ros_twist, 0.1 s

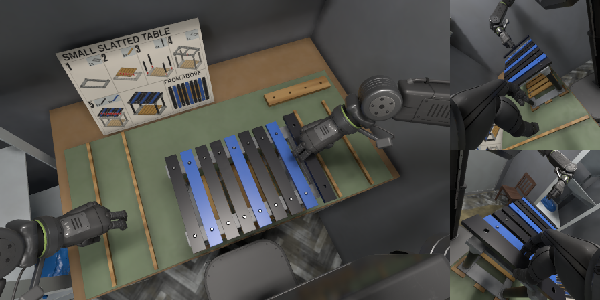R 355 -181 260, 0 0 -100, 0 100 0, 25, tips 13 19 105, 20 57 105, 5 57 105, -8 36 47, -18 35 42. L 338 299 291, 0 0 -100, -20 98 0, 40, tips 13 -13 105, 20 -65 105, 6 -66 105, -9 -33 56, -18 -33 50. Base. Camera 212 102 847, 35 -15 -92, -35 -94 2

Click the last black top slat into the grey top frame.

right_twist: {linear: {x: 0.018, y: 0.013, z: -0.028}, angular: {x: 0.09, y: 0.09, z: 0.17}}
right_gripper: {position: 0.010}
right_thumb: {thumb_x: 0.000, thumb_y: 0.000, thumb_z: 0.000}
right_index: {index_x: 0.000, index_y: 0.000, index_z: 0.000}
right_middle: {middle_x: 0.000, middle_y: 0.000, middle_z: 0.000}
right_ring: {ring_x: 0.000, ring_y: 0.000, ring_z: 0.000}
right_little: {little_x: 0.000, little_y: 0.000, little_z: 0.000}
left_twist: {linear: {x: 0.000, y: 0.000, z: 0.000}, angular: {x: 0.00, y: 0.00, z: 0.00}}
left_gripper: {position: 0.040}
left_thumb: {thumb_x: 0.000, thumb_y: 0.000, thumb_z: 0.000}
left_index: {index_x: 0.000, index_y: 0.000, index_z: 0.000}
left_middle: {middle_x: 0.000, middle_y: 0.000, middle_z: 0.000}
left_ring: {ring_x: 0.000, ring_y: 0.000, ring_z: 0.000}
left_little: {little_x: 0.000, little_y: 0.000, little_z: 0.000}
cmd_vel: {linear: {x: 0.000, y: 0.000}, angular: {z: 0.00}}
